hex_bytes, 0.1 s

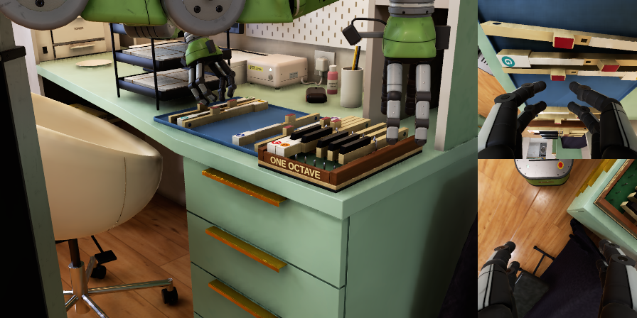R 232 231 765, 0 100 0, 19 0 98, 126, tips 18 -74 147, 18 74 147, -18 74 147, -18 -74 147. L -64 335 1360, 30 89 -34, 75 0 66, 35, tips 19 26 147, 18 -26 147, -18 -26 146, -18 26 146. Base. Camera 407, -1 35 94, 100 3 0

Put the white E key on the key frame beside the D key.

80080080080080080000080080080080080080080080080080080080081E802835800800800B74800800800800800800800800800800800800800800800
